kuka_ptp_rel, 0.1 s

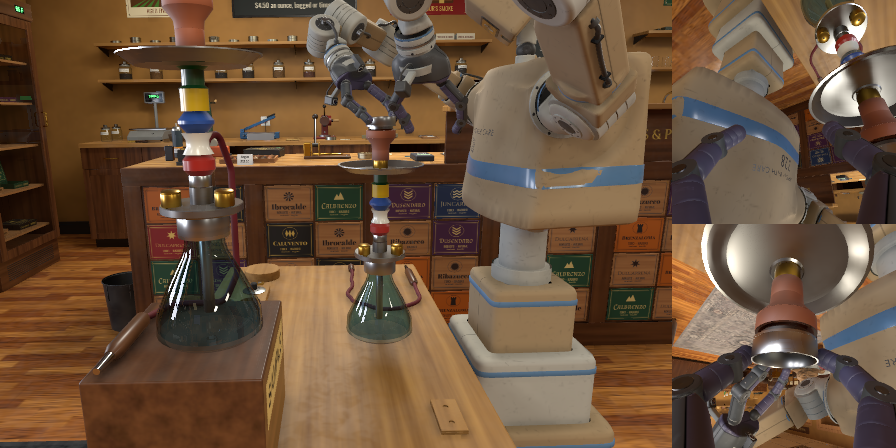R joints 126 2 -103 69 -39 70 -22, 332 71 447, -45 55 -70, -77 -63 0, 51, tips 0 -33 146, 0 34 146. L joints 134 50 -92 117 -69 63 -30, 253 182 433, -29 -49 -82, 86 -51 0, 68, tips 0 42 146, 0 -42 146. Torso joints 438. Base. Camera 444 1052 462, -3 -97 -22, -100 3 -1

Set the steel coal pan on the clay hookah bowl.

R: PTP_REL {A1 -0.05, A2 0.00, A3 0.02, A4 0.07, A5 0.01, A6 -0.10, A7 0.01}
R: GRIP(36.5)
L: GRIP(67.7)
